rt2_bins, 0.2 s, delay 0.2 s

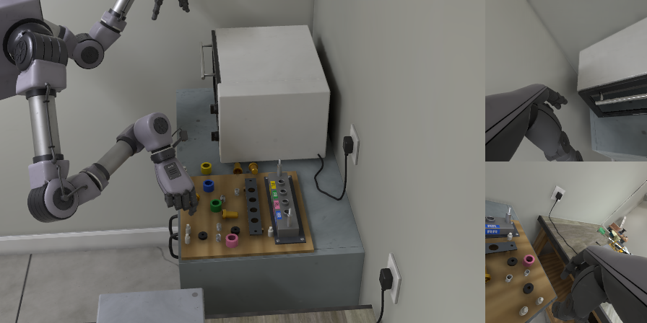R 257 -473 128, 0 0 -100, 0 -100 0, 26, tips 15 16 125, 23 70 126, 5 43 74, -11 40 67, -27 38 60. L 616 192 328, 0 0 -100, -100 0 0, 96, tips 15 12 123, 26 -105 124, 5 -106 125, -16 -106 122, -40 -102 103. Base. Camera -442 -1766 1354, 45 66 -59, 82 -57 0

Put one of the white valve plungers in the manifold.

0 128 128 120 128 128 128 213 128 128 128 128 125 127 128 128 128 128 129 127 128 128 128 128 128 128 128 128 128 0 128 128 128 128 128 128 128 128 128 128 128 128 128 128 128 128 128 128
